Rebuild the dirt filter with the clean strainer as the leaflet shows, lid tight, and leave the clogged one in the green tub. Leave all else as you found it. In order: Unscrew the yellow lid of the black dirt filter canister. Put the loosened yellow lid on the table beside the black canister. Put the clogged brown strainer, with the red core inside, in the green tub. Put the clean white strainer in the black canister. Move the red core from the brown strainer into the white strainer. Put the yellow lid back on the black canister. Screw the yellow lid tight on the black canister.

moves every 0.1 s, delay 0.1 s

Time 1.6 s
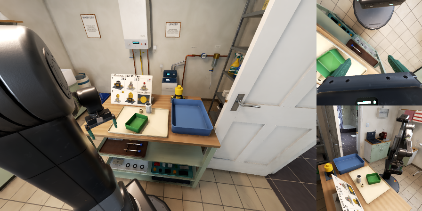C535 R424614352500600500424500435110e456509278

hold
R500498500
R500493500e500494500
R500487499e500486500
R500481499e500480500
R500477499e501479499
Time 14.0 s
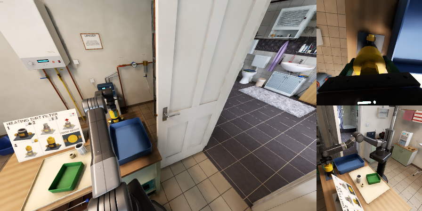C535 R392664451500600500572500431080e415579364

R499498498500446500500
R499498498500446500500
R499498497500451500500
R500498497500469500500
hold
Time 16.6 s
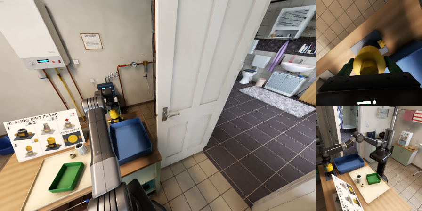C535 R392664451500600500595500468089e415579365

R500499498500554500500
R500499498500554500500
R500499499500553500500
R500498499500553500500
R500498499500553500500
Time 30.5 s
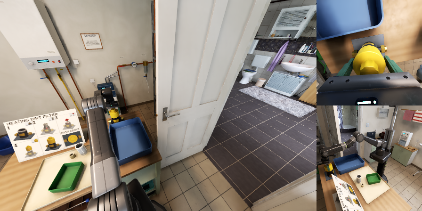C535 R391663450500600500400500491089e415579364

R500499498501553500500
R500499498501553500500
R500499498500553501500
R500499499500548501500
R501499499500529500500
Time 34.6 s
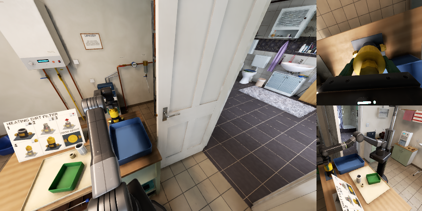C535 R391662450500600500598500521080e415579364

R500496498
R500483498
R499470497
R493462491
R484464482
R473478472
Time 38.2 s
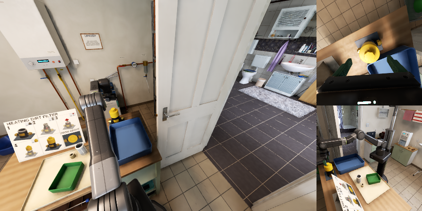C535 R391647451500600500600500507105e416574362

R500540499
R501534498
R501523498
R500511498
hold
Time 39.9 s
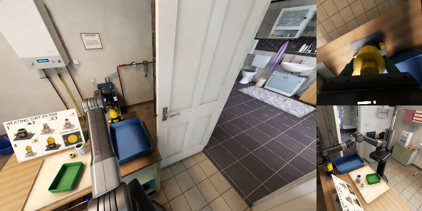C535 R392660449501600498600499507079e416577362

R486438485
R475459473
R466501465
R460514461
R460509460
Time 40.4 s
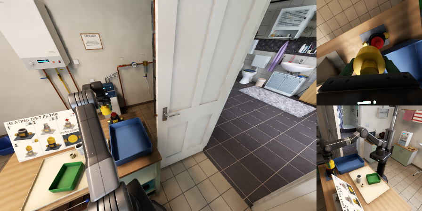C535 R377647436501600500600500507079e410564353

R464512462
R469524468
R480537479
R490545488
R497549495
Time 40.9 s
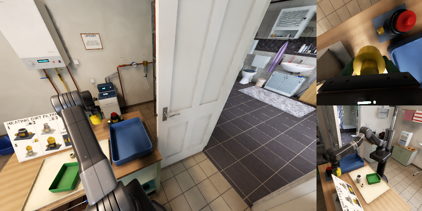C535 R363662423501600499600499506079e401565348

R499548498
R500543499
R501536499
R501527499
R501519499
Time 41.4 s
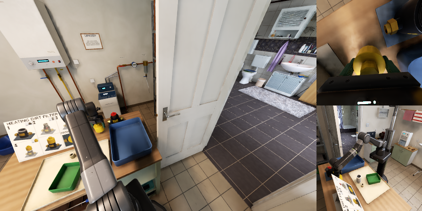C535 R362684422500600499600500507079e397576352

R500509499
hold
hold
hold
R501499499501500500515
hold
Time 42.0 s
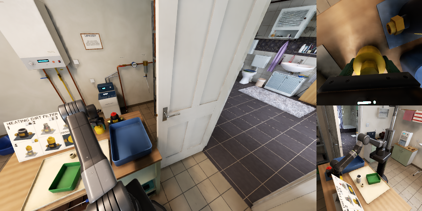C535 R362687422500600500600500507079e397578352

R501499499500500500500
hold
hold
hold
R500491499500500500506
R500477499
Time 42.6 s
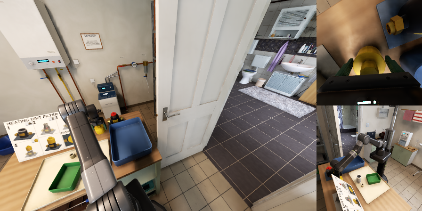C535 R362687422500600500600500507100e397577352

R500462499
R501452499
R502447501
R505447504
R514456512
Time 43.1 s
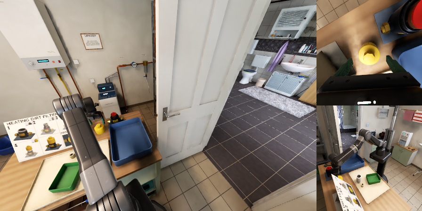C535 R363664423500600500600500507100e401564348

R526472524
R535486534
R538496537
R538499536
R537500534
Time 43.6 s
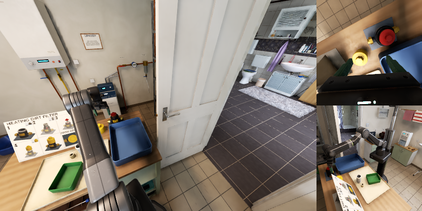C535 R379653438500600500600500507100e411568357

R532500529
R524500521
R514499512
R506499504
hold
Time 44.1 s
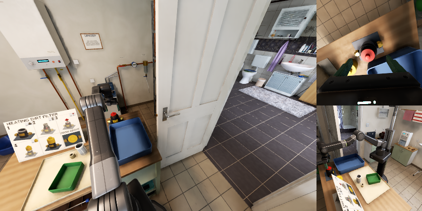C535 R392654451500600500600500507100e416576363

hold
hold
R496506497500500500472
R493515495
R494523495
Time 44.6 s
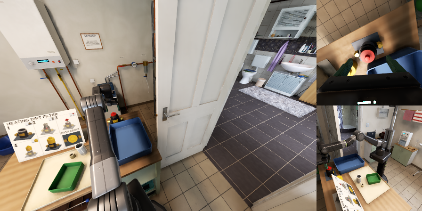C535 R390657450500600500600500507100e415577363

R498524497
R500521498
R500514499
R500506499
hold
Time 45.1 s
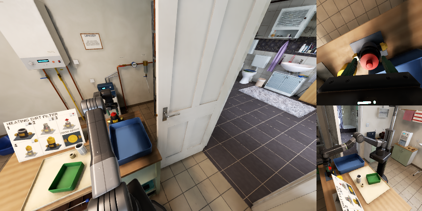C535 R389667449500600500600500507072e414580364

hold
R500499499500500500471
R500499499
hold
hold
hold
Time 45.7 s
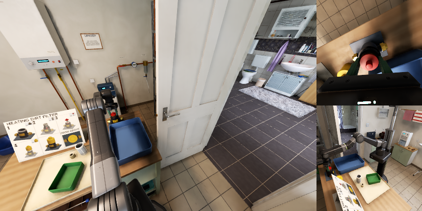C535 R390667450500600500600500507052e414581364

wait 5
R499499498
hold
hold
R499483498
R499467498
R499455498
R500452496
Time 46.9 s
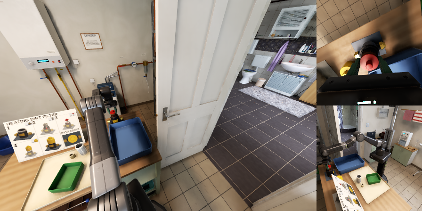C535 R389656450501600500600499507052e414576362

R500452491
R500456484
R502472467500500500500
R503488451
R502498443
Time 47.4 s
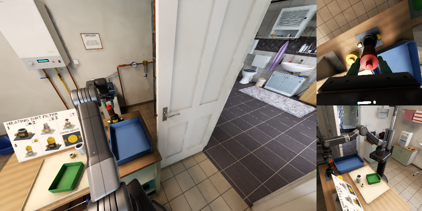C535 R390639436500600500600500507052e417555351

R500502443
R497504444
R492504444
R489504444
R487503445
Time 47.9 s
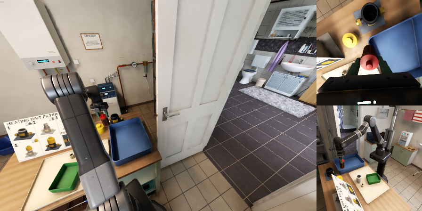C535 R387641406500600500600500507052e418536332

R485503446
R483504446
R482504446
R482504447
R481504447
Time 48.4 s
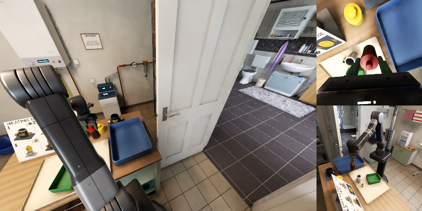C535 R377644378501600500600499507052e416528316

R480504447
R480504448
R480504448
R480504448
R479504449
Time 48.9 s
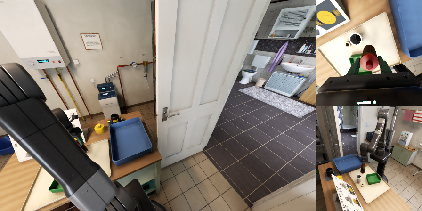C535 R366647350501600500600499507052e413524302

R480504450
R481503453
R486502463
R491501475
R496500487
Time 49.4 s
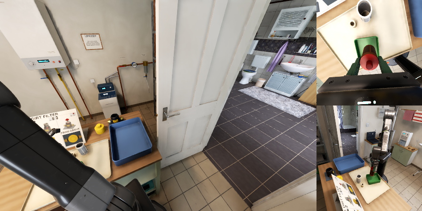C535 R357649328501600500600499507052e409523292

R499499496
hold
hold
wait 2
R502499501
hold
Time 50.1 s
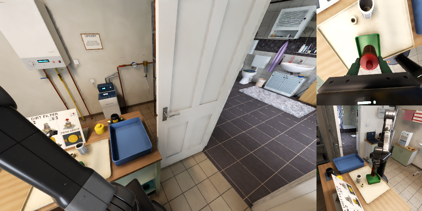C535 R356649327501600500600499507052e409523292

R502499501
R502499500
hold
hold
R501512500
R501526500
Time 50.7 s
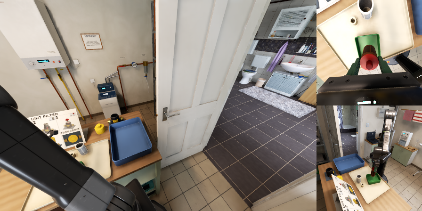C535 R356651328501600500600499507052e407524292

R501537500
R501538500
R501531499
R502520499
R502509499
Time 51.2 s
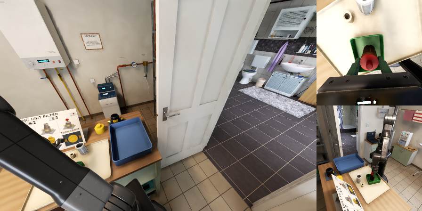C535 R356669327501600500600499507052e396533296

hold
hold
hold
R501500500500500500516
hold
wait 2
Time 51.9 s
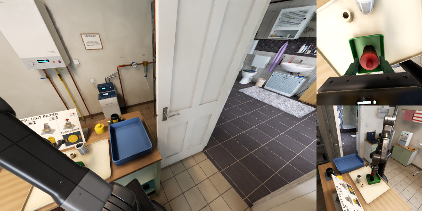C535 R356670327501600500600499507068e395533296

R502496500
R502485500
R501472501
R501464509
R501465521500500501508
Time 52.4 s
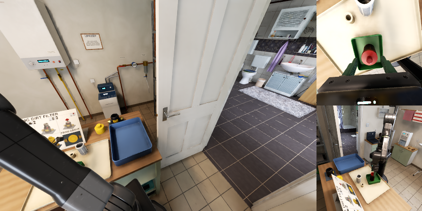C534 R356660329501600500600499507068e402528295

R500482536
R500501546
R499511551500500499500
R499512551
R500511549
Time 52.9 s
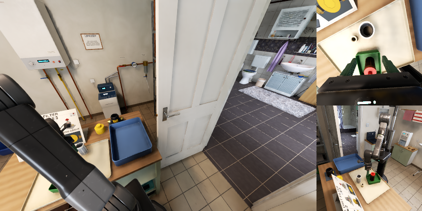C535 R356659353501600500600499507076e401533308

R501510545
R501508535
R500505524
R500502512
hold
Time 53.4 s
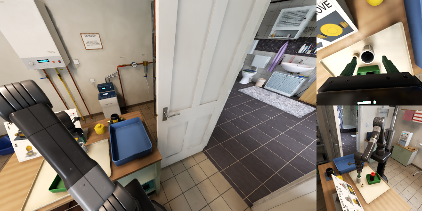C535 R356663369501600500600499507076e399540318

hold
hold
R498509498
R496517496
R497519497
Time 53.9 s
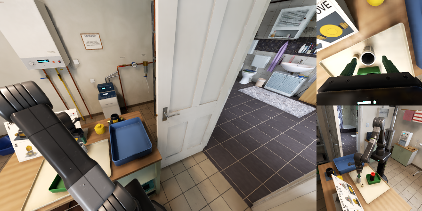C535 R355666369501600500600499507076e396542319

R500515498
R501508499
hold
hold
R501499499500500500467
hold
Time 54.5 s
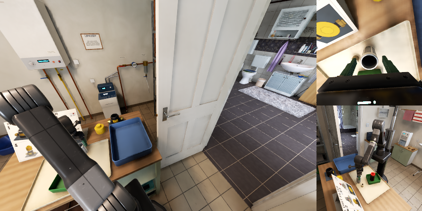C535 R354671369501600500600499507076e395544320

hold
hold
hold
hold
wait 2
R501485500
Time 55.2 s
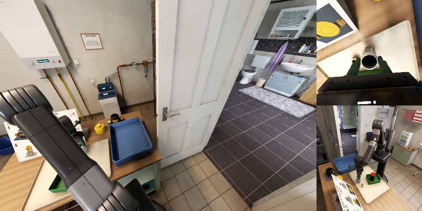C535 R354671368501600500600499507052e395544320

R501470500
R501457500
R502452502
R506452512
R510458523500499500500
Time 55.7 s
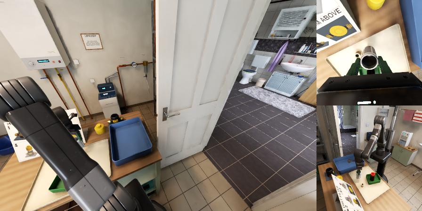C535 R355649371500600500600500507052e404534315

R516473534
R519486542500498500500
R521495547500498500500
R521498548500498500500
R521500547
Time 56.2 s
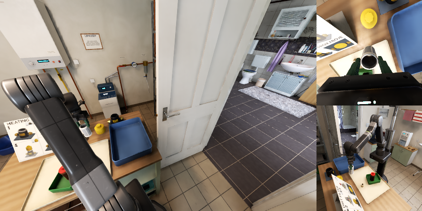C535 R365641393500600499599500510052e409537325

R521500547501499500500
R521500547501498500500
R521499547
R521499547500498500500
R521500547
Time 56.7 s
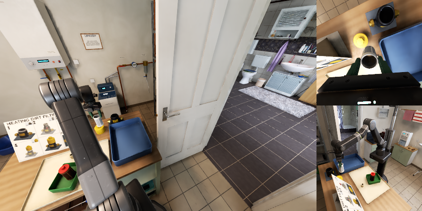C535 R376641419500600500599500513052e411548341

R521500547501498500500
R521499547501498500500
R520499545
R518500541500499500500
R514500531
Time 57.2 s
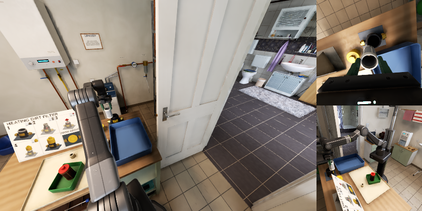C535 R387642444500600499599500516052e415566357

R510500521501499500500
R505499510
R502499502
hold
hold
hold
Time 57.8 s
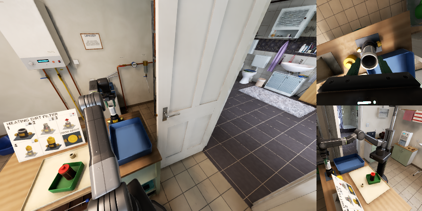C535 R390642450500600500599500517052e415573361

hold
R499498498
R498498497
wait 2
R501499499
hold
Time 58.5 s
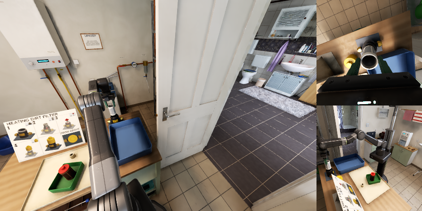C535 R389642450500600500599499517052e415573361

R500503498
R500509498
R500514498
R500516499
R500519499
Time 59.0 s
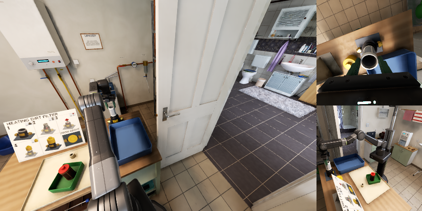C535 R389646450501600500599499517052e415574362

R500525499
R500531498
R500531498
R500528498
R499522499
